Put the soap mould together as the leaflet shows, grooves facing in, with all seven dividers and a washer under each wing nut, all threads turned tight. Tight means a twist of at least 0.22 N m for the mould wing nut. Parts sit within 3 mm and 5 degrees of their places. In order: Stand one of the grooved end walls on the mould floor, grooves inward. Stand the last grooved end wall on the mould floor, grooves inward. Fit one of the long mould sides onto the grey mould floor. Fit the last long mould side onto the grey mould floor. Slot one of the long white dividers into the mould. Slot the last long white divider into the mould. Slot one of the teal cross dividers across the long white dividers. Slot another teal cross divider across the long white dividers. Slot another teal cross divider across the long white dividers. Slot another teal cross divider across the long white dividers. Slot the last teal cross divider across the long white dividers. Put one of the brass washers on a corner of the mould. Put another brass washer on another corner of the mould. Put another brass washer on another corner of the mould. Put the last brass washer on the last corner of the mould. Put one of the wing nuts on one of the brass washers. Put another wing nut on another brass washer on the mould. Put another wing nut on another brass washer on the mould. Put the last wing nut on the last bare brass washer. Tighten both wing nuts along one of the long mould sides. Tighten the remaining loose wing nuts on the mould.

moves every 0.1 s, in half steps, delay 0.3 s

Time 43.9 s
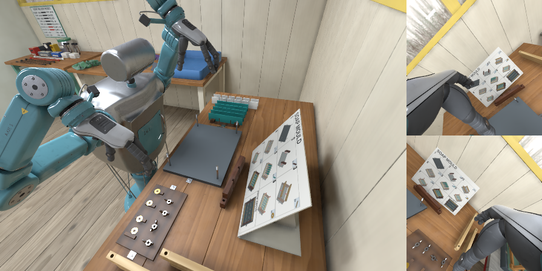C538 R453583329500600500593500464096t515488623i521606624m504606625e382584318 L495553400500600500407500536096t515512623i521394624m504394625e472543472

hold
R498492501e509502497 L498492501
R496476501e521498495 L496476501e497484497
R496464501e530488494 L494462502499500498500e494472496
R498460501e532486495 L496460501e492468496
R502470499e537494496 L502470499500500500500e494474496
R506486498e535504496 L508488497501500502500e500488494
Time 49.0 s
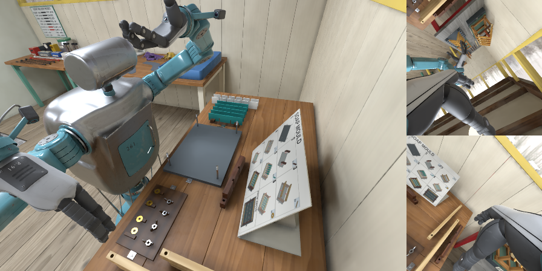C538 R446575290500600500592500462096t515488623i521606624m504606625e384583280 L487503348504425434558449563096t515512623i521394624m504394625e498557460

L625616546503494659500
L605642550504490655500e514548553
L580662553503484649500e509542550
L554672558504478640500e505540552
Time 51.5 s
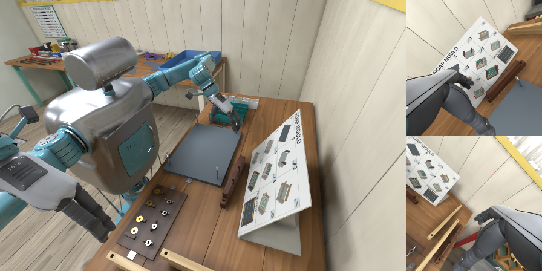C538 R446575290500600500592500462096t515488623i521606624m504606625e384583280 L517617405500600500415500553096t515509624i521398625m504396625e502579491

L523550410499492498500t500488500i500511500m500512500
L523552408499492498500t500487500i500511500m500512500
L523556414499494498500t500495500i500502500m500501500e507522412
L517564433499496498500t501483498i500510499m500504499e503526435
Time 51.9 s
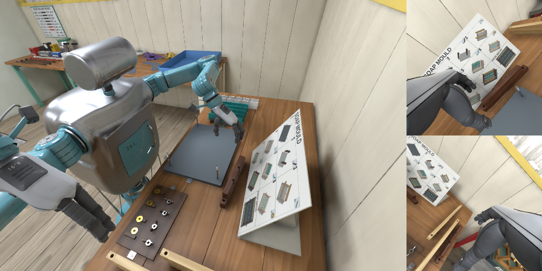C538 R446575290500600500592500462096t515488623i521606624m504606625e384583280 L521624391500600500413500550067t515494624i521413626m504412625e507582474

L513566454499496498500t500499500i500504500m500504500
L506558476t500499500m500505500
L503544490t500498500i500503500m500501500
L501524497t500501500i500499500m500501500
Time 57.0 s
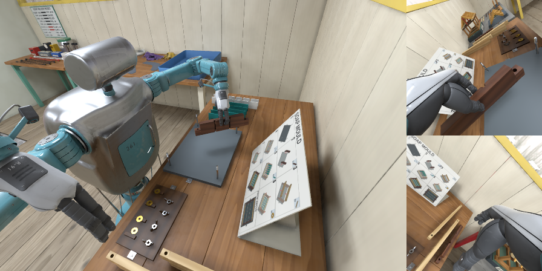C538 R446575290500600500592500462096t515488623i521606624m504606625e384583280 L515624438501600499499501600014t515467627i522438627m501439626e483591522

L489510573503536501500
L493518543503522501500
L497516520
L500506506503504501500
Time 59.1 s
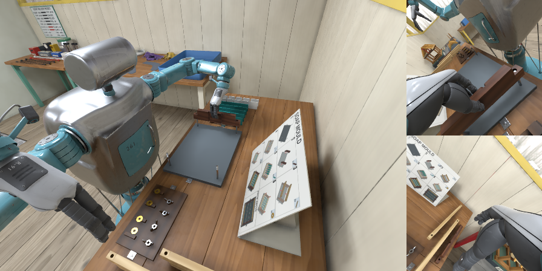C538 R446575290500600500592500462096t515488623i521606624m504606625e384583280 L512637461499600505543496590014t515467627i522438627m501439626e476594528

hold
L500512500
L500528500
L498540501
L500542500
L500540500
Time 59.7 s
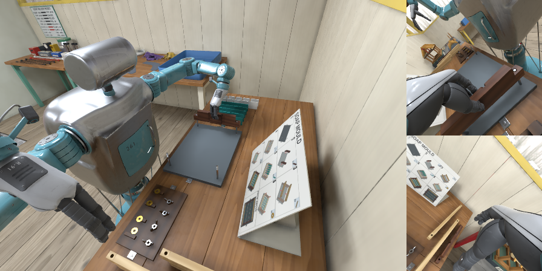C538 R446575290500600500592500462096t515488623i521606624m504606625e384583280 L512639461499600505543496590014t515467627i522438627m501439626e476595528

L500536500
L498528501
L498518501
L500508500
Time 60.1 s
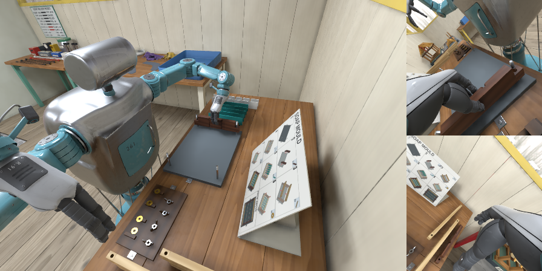C538 R446575290500600500592500462096t515488623i521606624m504606625e384583280 L512648461499600505543496590014t515467627i522438627m501439626e476596528

L500504500
hold
hold
hold
Lt498494498i500507498m501509497
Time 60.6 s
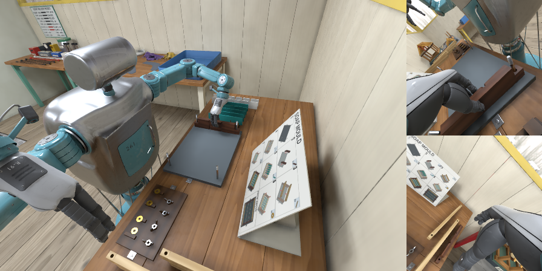C538 R446575290500600500592500462096t515488623i521606624m504606625e384583280 L512650461499600505543496590014t515468627i522438627m501440626e475596528

L501504502t500499500i500501500m500501500
L503504503t500501500i500499500m500499500
L505504507i500498500m500498500
Lt500501500i500498500m500498500
Lt500502499i500498499m500498499
Lt500507499i499494499m501493499
Lt500510498i499489498m501488498
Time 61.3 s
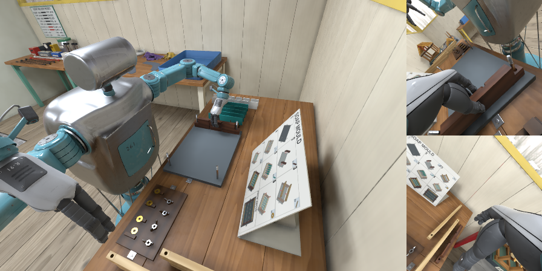C538 R446575290500600500592500462096t515488623i521606624m504606625e384583280 L512650461499600505543496590018t515469627i522436627m501437627e476596528

Lt500513498i499484498m503483498
Lt500509499i500491500m502491500
Lt500505499i500499500m502498500
R502502499500498500500t500502501i500498501m500497500 L500498500t500501500m501503501
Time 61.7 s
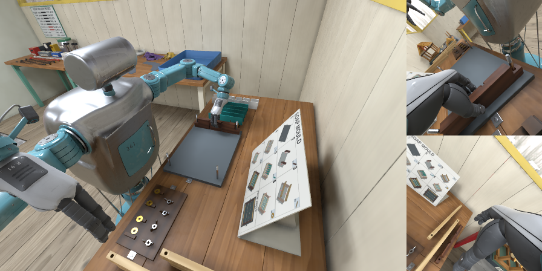C538 R446575290500600500592500462096t515488623i521606624m504606625e384583280 L512651461499600505543496590034t515477626i521428625m502428625e475596528

R505514496499490498500t500508501i500492501m500492500 L500484500
R511530489501478497500t500511501i500489501m500488500 L500466500
R518552480502460495500t500512500i500487500m500488500 L500444500
R526572473504444494500t500512500i500489500m500488500 L500430500
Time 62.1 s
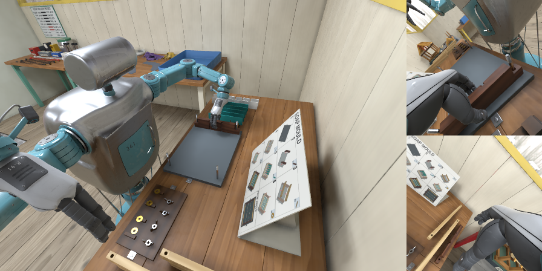C538 R447575290500600500593500463096t515489623i521604625m504605625e383584280 L512650462499600505543496590046t515483625i521423625m504423625e475596528

R533588468505434492500t500512500i500489500m500488500 L500436500
R536596465505428490500t500514500i500488500m500488500 L500454500
R540598463504426488500t500513500i500489500m500488500 L500476500
R540600463504424488500t500511500i500488500m500488500e518518495
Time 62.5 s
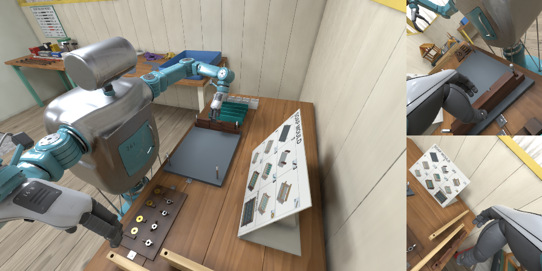C538 R451587286503600502600497494070t515504624i521589625m504590625e373590280 L512638462500600505543496590045t515483625i521424625m504423625e475594528

R540600463505424490500t500510500i500495500m500489500
R540598463503424490500t500502500i500494500m500495500
R540600463503424490500t500502500i500496500m500497500
R538600466503426490500i500497500
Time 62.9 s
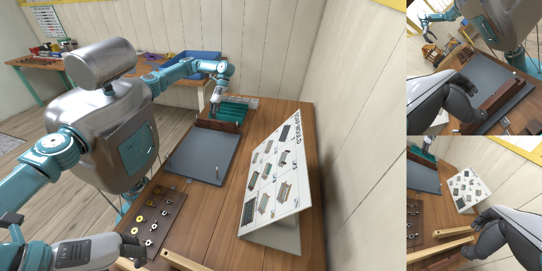C538 R459607279508599509589489545041t515519624i521574626m504575625e377594280 L512634462499600505543496590045t515483625i521424625m504423625e476594528

R532600473501438491500t501512498i500493498m500495499e612526513
R526596479500452494500t500501500i500499500m500499500e595516519
R514576486499472496500t500508498i500494499m500497499e561516515 Le500492500
R506554493497488499500t499496501i500503501m500502500
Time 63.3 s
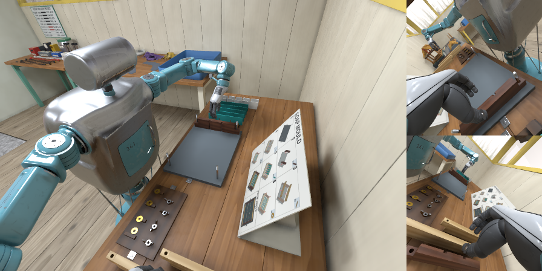C538 R467628272508598517553482583034t515522624i521570625m504570625e399602280 L512634461499600505543496590045t515483625i521424625m504423625e476594528

R501528497
R500508500t500496501
hold
R499500498500500500500
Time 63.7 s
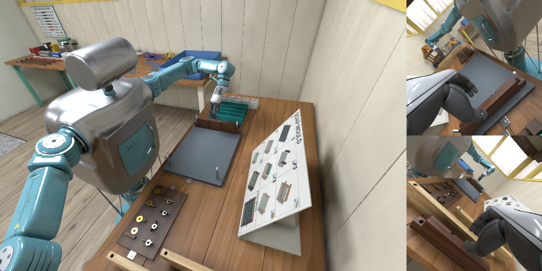C538 R469642270507598518537480591026t515527624i521567625m504568625e408605283 L512634461499600505543496590045t515483625i521424625m504423625e476593528

hold
R500500500
hold
hold
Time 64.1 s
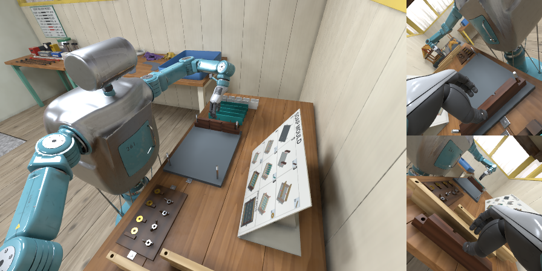C538 R469643270507598518537481591031t515524624i521570625m504570625e408605283 L512634462499600505543496590045t515483625i521424625m504423625e476593528

R502510499
R502522499
R502534499
R501540497498500501500
R502538499
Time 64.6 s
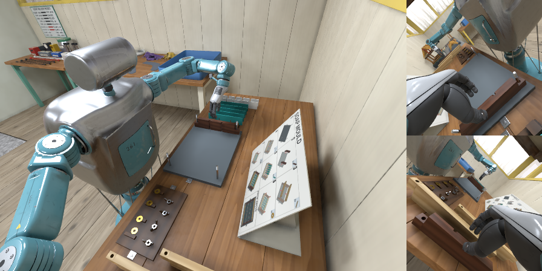C538 R470645270507598518537481591031t515524624i521570625m504570625e408605283 L512634462499600505543496590045t515483625i521424625m504423625e476593528

R502530499
R500516500
hold
hold
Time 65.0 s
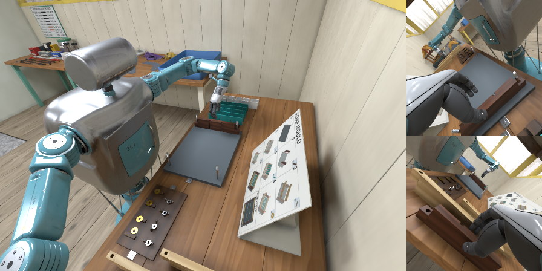C538 R470652270507598517537482591031t515524624i521570625m504570625e409608284 L512634462499600505543496590045t515483625i521424625m504423625e476593528

hold
Rt501515500i501490500m500490501
Rt502519499i500489500m500487499
Ri500488499m500486498
Rt502518497i499486497m500484495
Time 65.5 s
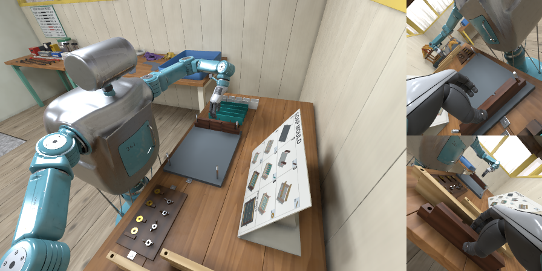C538 R470653270507598517537482591031t515524624i521570625m504570625e409609284 L512634462499600505543496590045t515483625i521424625m504423625e476593528

Rt503527492i499484495m501484493
Rt503533489m501485494
hold
Rt502535488
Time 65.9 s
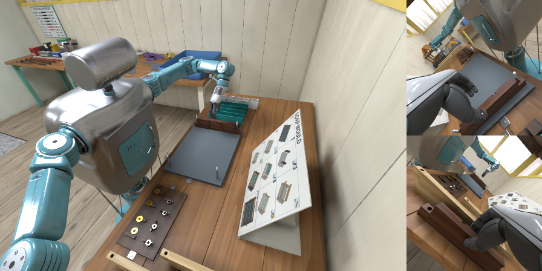C538 R470652270507598517537482591015t516531626i522561626m503561626e409608284 L512634462499600505543496590045t515483625i521424625m504423625e476593528

Rt501536486
hold
hold
R503484501
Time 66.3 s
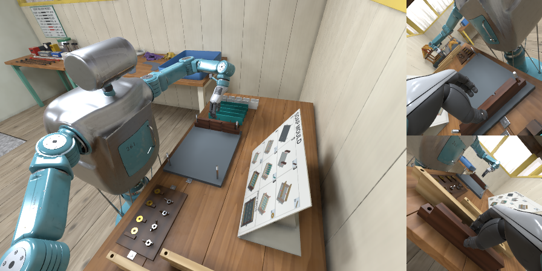C538 R470652269507598517537482591014t515532627i522561626m504561627e409608284 L512634462499600505543496590045t515483625i521424625m504423625e476593528

R503462501
R500436500
R498418501
R499408503
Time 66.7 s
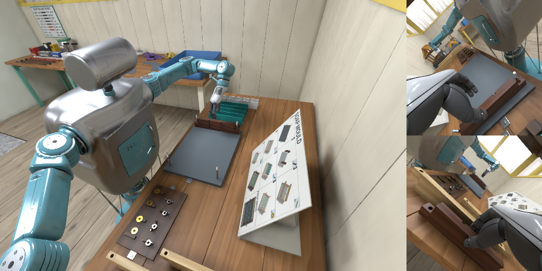C538 R470649269507598517537482591014t515532627i522562626m504561627e409607283 L512634461499600505543496590045t515483625i521424625m504423625e476593528

R502408510
R504420539e480474493
R508436570e462490491
R509464602e455506489
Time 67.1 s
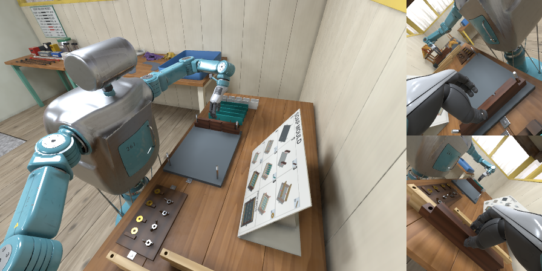C538 R470631270507598517537482591014t515532627i522562626m504561627e409601282 L512634462499600505543496590045t515483625i521424625m504423625e476593528

R512488620e456514491
R511498629e466512494
R511500631e482512498
R511500631e494510500
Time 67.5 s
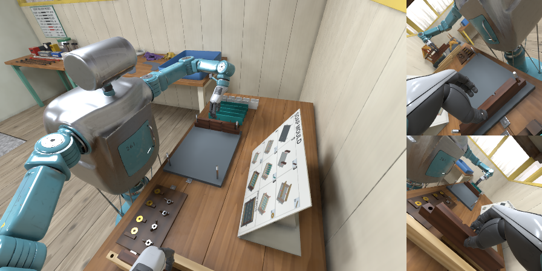C538 R472623289507598516537483591014t515533627i522562626m504561627e400600280 L512634462499600505543496590045t515483625i521424625m504423625e476593528

R513500630e507508502
R513502630e519508504
R513500630e531508508
R511500631e540510510
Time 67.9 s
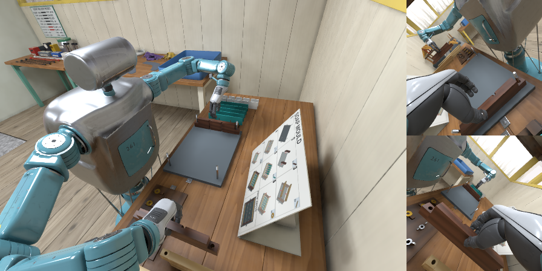C538 R474623315507598516537483591014t515533627i522562626m504561627e399602280 L512634462499600505543496590045t515483625i521424625m504423625e476593528

R511500631e553508514
R513500630e563506519
R515500629e572502526
R514500632e579500532
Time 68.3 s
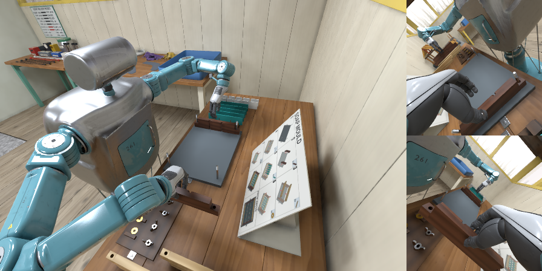C538 R477623342507598516537482591014t515532627i522562626m504561627e407604282 L512634462499600505543496590045t515483625i521424625m504423625e476593528

R513500630e582496539
R511500624e582496546
R511500612e577494550
R508508583e552502536
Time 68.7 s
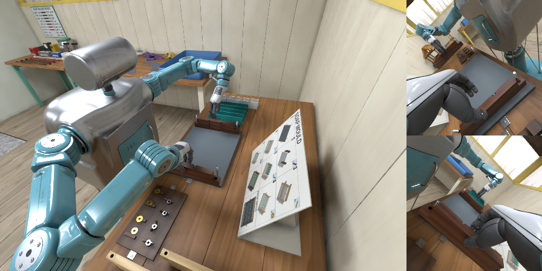C538 R479623368507598516537482591014t515532627i522562626m504561627e423603289 L512634462499600505543496590045t515483625i521424625m504423625e476593528

R506516549e531506525
R502514523e510508509
R501506508502500499500
R501500502
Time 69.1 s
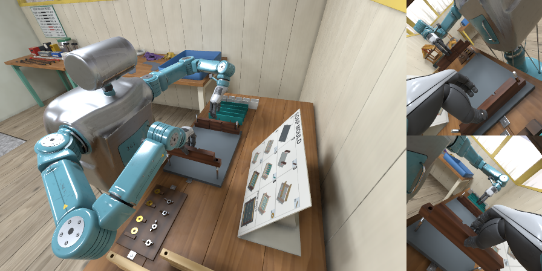C538 R481625385507598517537482591014t515532627i522562626m504561627e434603296 L512634462499600505543496590045t515483625i521424625m504423625e476593528

hold
hold
R500504500493498503500
R501510502484498504500
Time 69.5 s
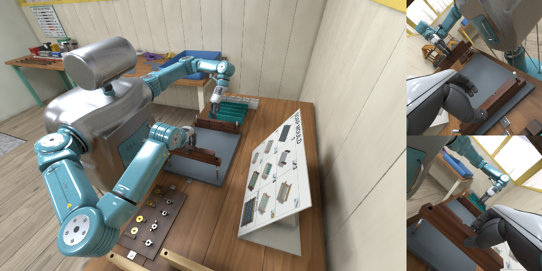C538 R481626386507598517537481591014t515532627i522562626m504561627e435604297 L512634462499600505543496590045t515483625i521424625m504423625e476593528

R500518504488498502500
R501522502
R499524498
R499522498500500500500
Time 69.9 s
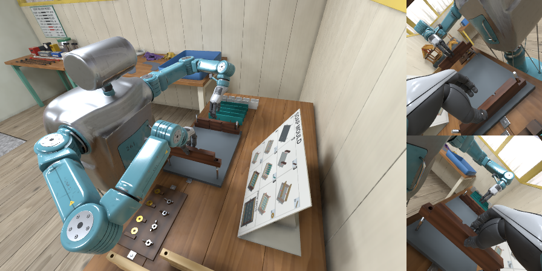C538 R481628386505599511537488592014t515532627i522562626m504561627e437602299 L512634462499600505543496590045t515483625i521424625m504423625e476593528

R498522501
R500522500
R500514500
hold
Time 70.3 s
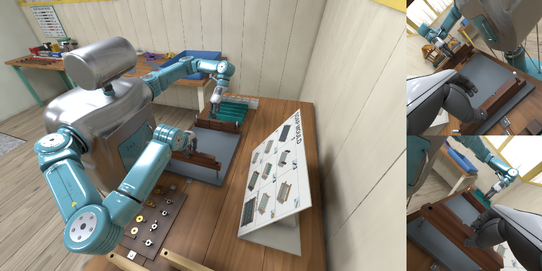C538 R481633386505599510536488592014t515532627i522562626m504561627e436605299 L512634462499600505543496590045t515483625i521424625m504423625e476593528

hold
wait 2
R500512500
R500528500
R500538500
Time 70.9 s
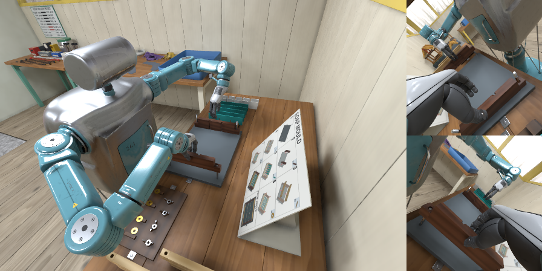C538 R481635386505599511536488592014t515532627i522562626m504561627e436606298 L512634462499600505543496590045t515483625i521424625m504423625e476593528

R500540500
R499540498
R499536498
R500526500
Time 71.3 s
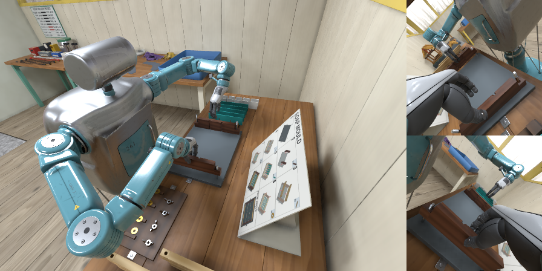C538 R481642386505599511536488592014t515532627i522562626m504561627e435610299 L512634462499600505543496590045t515483625i521424625m504423625e476593528

R500520500
R500510500
hold
hold
